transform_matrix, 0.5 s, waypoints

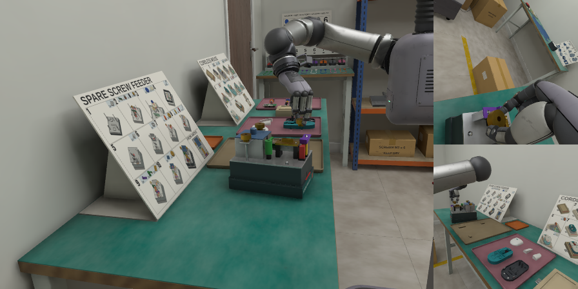R 340 152 157, 0 0 -100, -52 85 0, 11, tips 13 22 104, 13 53 105, 6 38 53, -8 36 47. Base. Camera 299 1001 369, 27 -91 -30, -96 -27 -6
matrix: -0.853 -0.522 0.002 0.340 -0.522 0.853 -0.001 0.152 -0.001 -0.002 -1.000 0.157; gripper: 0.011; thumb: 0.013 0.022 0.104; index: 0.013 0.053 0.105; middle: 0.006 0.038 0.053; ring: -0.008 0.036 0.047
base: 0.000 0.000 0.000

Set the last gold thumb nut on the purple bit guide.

matrix: -0.811 -0.584 0.000 0.328 -0.584 0.811 0.000 0.166 -0.001 0.000 -1.000 0.144; gripper: 0.000; thumb: 0.014 0.031 0.102; index: 0.014 0.045 0.103
